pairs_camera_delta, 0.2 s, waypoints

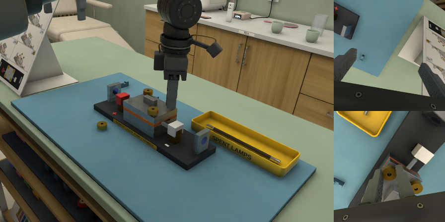R 10 -25 696, -7 88 48, 3 48 -88, 23. L -269 -261 778, -7 88 48, -87 -29 40, 110. Camera 1258, 7 -88 -48

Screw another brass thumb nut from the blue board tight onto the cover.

R: position x=+0 y=+0 z=+0 rotation rx=-2.3 ry=+29.1 rz=+15.8 grip=-10 | L: position x=+0 y=+0 z=+0
